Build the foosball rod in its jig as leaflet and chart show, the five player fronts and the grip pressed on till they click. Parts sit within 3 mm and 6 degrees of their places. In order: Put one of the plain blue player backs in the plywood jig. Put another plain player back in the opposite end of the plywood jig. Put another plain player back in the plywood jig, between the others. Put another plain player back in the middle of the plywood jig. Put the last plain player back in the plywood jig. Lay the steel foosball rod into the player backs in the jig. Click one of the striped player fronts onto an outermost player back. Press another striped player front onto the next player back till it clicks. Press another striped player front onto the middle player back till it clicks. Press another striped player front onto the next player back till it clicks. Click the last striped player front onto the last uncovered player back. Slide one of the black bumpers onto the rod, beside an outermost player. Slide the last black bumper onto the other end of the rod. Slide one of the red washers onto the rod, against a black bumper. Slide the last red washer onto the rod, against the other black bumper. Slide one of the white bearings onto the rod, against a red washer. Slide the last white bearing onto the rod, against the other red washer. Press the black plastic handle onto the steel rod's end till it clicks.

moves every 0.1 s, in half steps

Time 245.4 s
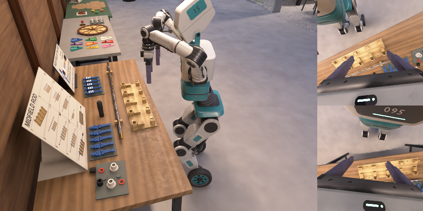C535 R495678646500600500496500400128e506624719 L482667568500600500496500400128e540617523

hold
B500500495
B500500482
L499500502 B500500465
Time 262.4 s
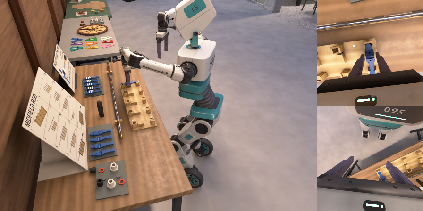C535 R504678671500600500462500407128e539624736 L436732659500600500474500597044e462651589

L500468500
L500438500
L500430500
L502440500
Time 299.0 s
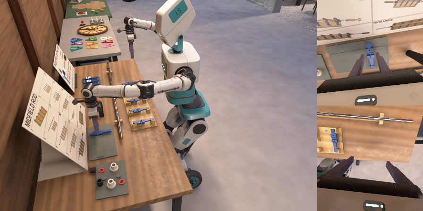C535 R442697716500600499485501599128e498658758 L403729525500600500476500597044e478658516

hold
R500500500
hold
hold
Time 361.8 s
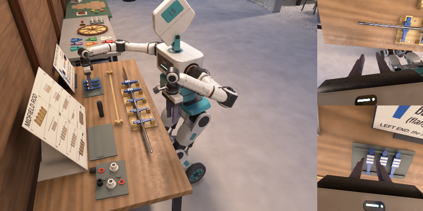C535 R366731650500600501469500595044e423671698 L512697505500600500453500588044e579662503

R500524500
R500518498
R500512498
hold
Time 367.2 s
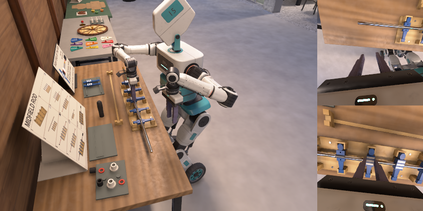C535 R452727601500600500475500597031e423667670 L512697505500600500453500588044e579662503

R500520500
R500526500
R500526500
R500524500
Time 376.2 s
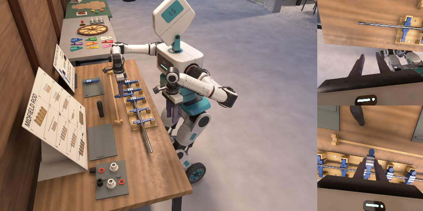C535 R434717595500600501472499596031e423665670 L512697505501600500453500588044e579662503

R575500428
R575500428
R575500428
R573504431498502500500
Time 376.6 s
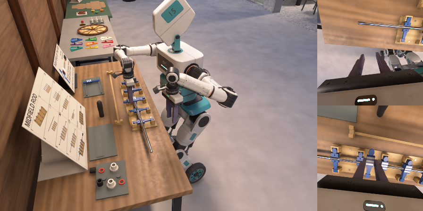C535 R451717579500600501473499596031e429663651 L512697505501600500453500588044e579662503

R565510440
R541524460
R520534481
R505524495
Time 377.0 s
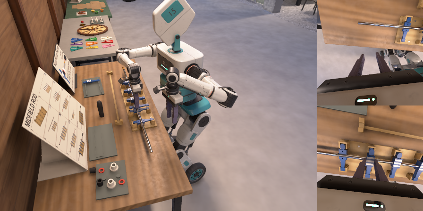C535 R459723572500600501474499597031e434665641 L512697505501600500453500588044e579662503

hold
R500502500
hold
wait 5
R500502502
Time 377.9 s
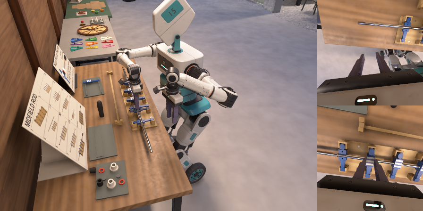C535 R459723572500600500474500597031e434665641 L512697505500600500453500588044e579662503

R500506502
R500510500
R500510500
R500512500
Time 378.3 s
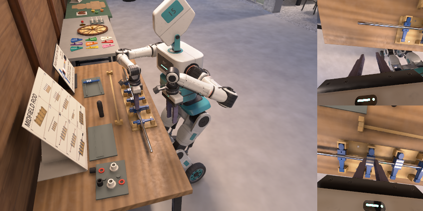C535 R459725572500600500474500597031e433666642 L512697505500600500453500588044e579662503

R500514500
R500514500
R500514500
R500518500
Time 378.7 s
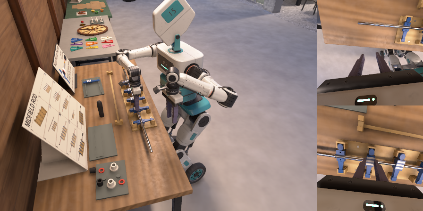C535 R459727572500600500474500597031e433667642 L512697505500600500453500588044e579662503

R500524500
R500524500
hold
R500514500
R500504500
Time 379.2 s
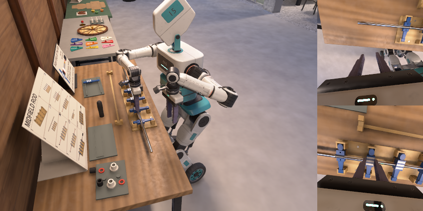C535 R459727572500600500474500597031e433668642 L512697505500600500453500588044e579662503

R500498500
R500492500
hold
hold
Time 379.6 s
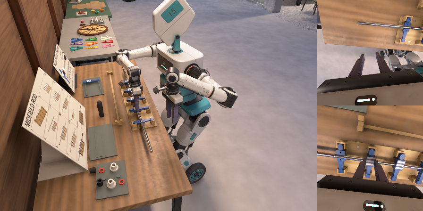C535 R459727572500600500474500597031e433667642 L512697505500600500453500588044e579662503

hold
R500498500
R500502500500500500513
hold
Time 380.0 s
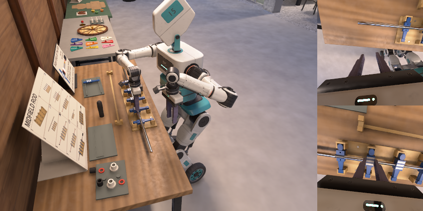C535 R459727572500600500474500597031e433667642 L512697505500600500453500588044e579662503

R502500500
hold
hold
hold
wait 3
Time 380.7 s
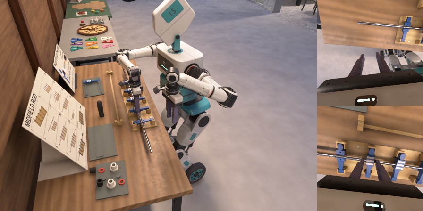C535 R459727572500600500474500597044e433667642 L512697505500600500453500588044e579662503

R498466502
R492436509
R468440533
R443462559
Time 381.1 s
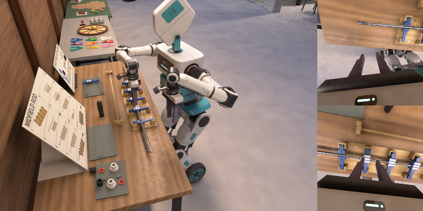C535 R454716577500600500474500597044e432662645 L512697505500600500453500588044e579662503

R426484574500498500500
R424498578
R424504578
R424504578
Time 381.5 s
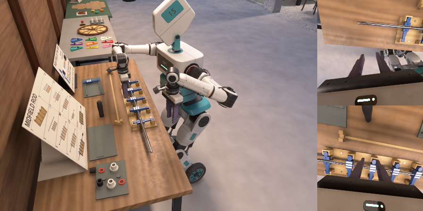C535 R438715594500600499473501596044e424663664 L512697505500600500453500588044e579662503

R424504578502498500500e485494585
R424502578e493480588
R426502578
R426502578
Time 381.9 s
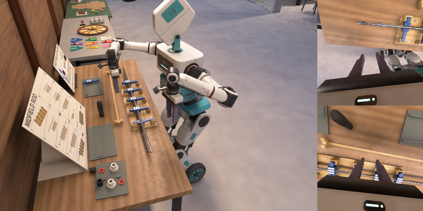C535 R421716611500600500472500596044e422662683 L512697505500600500453500588044e579662503

R424504578
R421504580
R423502580502498500500
R424502578
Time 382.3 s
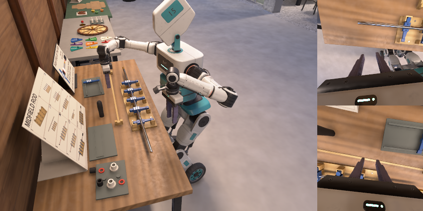C535 R404716629500600500471500596044e423664698 L512697505500600500453500588044e579662503

R424504578
R424504578
R424502578
R424502578500498502500
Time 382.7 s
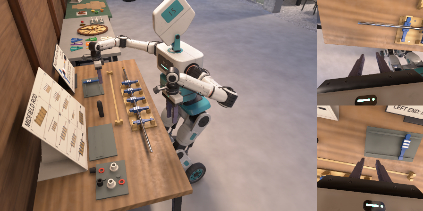C535 R386717647501600500471500596044e426666707 L512697505500600500453500588044e579662503

R424504578
R424504578
R424504578e500494502
R424504578e499490496
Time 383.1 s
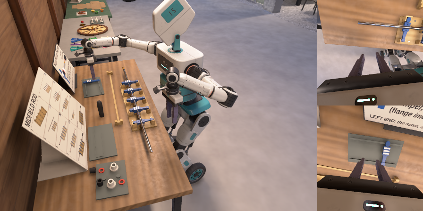C535 R369718664501600500470501596044e427666710 L512697505500600500453500588044e579662503

R426508575502498502500
R432516567
R454532545
R479544519
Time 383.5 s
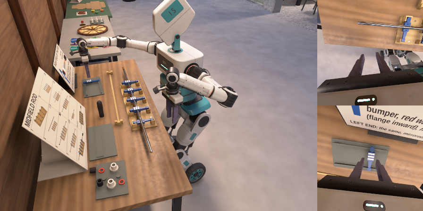C535 R358723677501600500469500595044e425666707 L512697505500600500453500588044e579662503

R491530505
hold
hold
hold
hold
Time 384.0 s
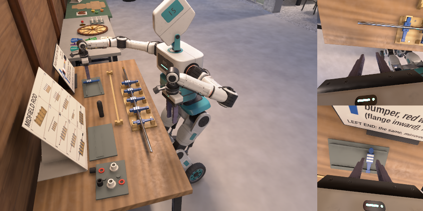C535 R357726677500600500469500595044e425668707 L512697505500600500453500588044e579662503

hold
hold
R500512500
R502526500
R502532500
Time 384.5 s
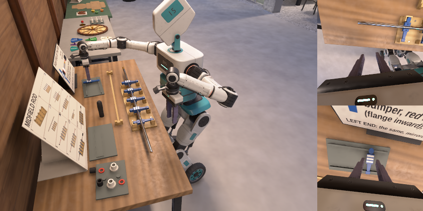C535 R357729677500600500469500595044e425669707 L512697505500600500453500588044e579662503

R500530498
R500524498
R500518500
R500510500
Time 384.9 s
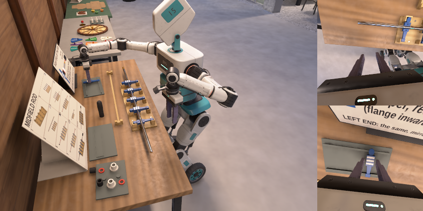C535 R357734677500600500470500595044e426671708 L512697505500600500453500588044e579662503

R500504500
R500502500
R500502500498500500460
R500500500498500500460
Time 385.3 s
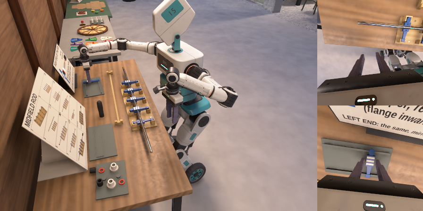C535 R357735677500600500469500595044e426672708 L512697505500600500453500588044e579662503

R500498500500500500460
hold
R500500500500500500460
hold
hold
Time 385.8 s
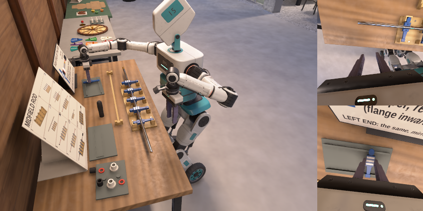C535 R357735677500600500470500595031e426672708 L512697505500600500453500588044e579662503

hold
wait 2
R500472500
R500440500
R500416498
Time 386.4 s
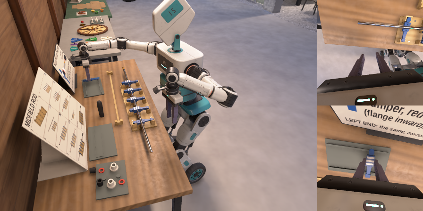C535 R357728677500600499470500595031e426669708 L512697505501600500453500588044e579662503

R500408500
R500418500
R500440500
R500468500
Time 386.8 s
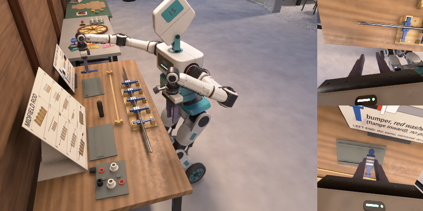C535 R357711677500600499470501595031e425661704 L512697505500600500453500588044e579662503

hold
R500500500
hold
B499500501
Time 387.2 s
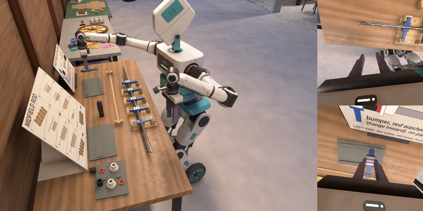C535 R357710677500600500470500595031e425661703 L512697505500600500453500588044e579662503

B495500505
B488500514
B480500525
R502496498 L504500501 B472499536
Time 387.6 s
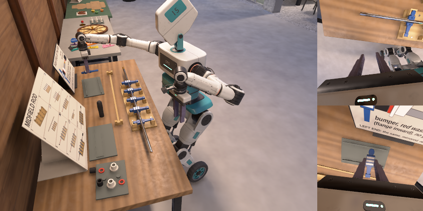C535 R361710670500600500464500593031e427661701 L525697507501600500448500585044e589662507

B465498545
R500498498500498500500 L504498501 B459498553
B453498560
B448497567
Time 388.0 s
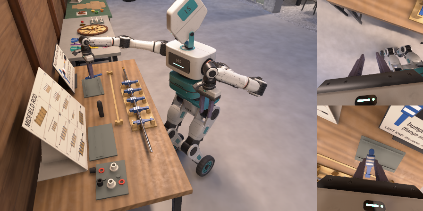C535 R374710648501600500448500585031e433661691 L564697517500600500434500575044e624662527

L502500501 B445496572
R500500500 B442496575
B440496577
B440495578
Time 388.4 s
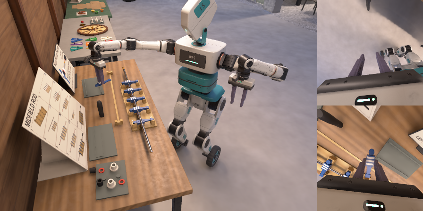C535 R397710624500600500429500571031e444661679 L612697541500600500418500558044e668662564

B441495577
B442496575
B445497571
B449497566
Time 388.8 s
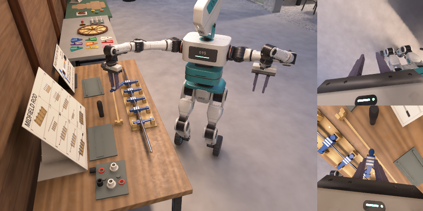C535 R424709607500600500415500553031e458661671 L653697574500600500407500538044e703662611

B454497560
R496502501 B459498553
B466499544
L499500498 B473499535
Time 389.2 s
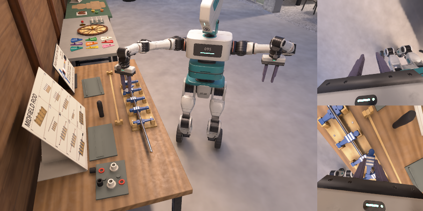C535 R444709599500600500408500539031e468661667 L675697602500600500403500523044e720662649

R498502501 B481499525
B489500514
R498502501 L498500497
L498502497 B506500500
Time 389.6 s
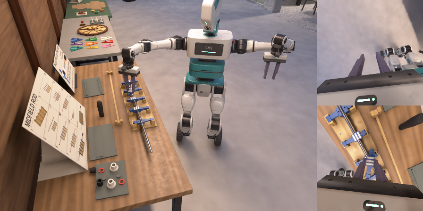C535 R449709598500600500407500536031e471661667 L680697609500600500402500520044e724662660

B517500500
B527500500
B535500500
B543500499
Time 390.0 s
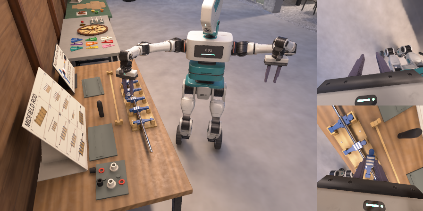C535 R446710585500600500407501536031e469661657 L677697596500600500402500520044e721662649

B550500499
B556500499
B561500500
B564500500
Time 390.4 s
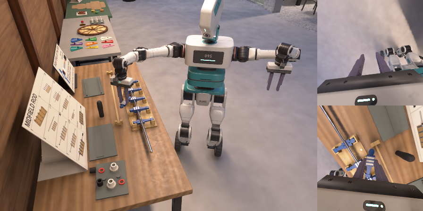C535 R441710560500600500407500536031e464661633 L672697570500600500402500520044e717662625

B566500499
B567500499
B565500499
B562500499
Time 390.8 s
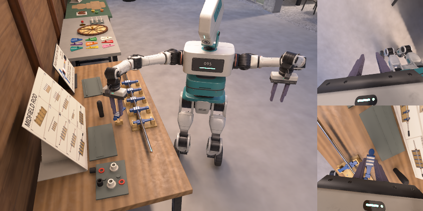C535 R434710532500600500407500537031e458661604 L665697541500600501402500520044e711662596

B558500499
B553500499
B546500499
B539500500
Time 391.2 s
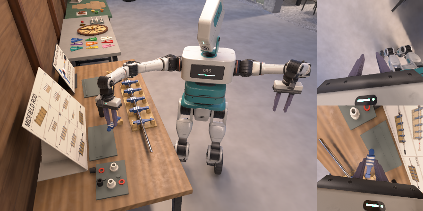C535 R429710510500600500407500537031e453661581 L661697519500600501402500520044e706662572

B530500500
B520500500
B510500500
hold
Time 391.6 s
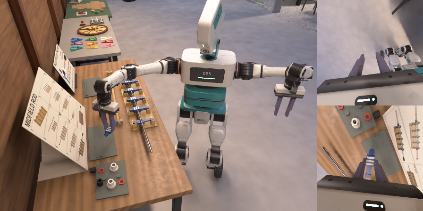C535 R428710502500600500407500537031e451661572 L659697511500600501402500520044e704662562

hold
hold
hold
hold
R516502516500510500500
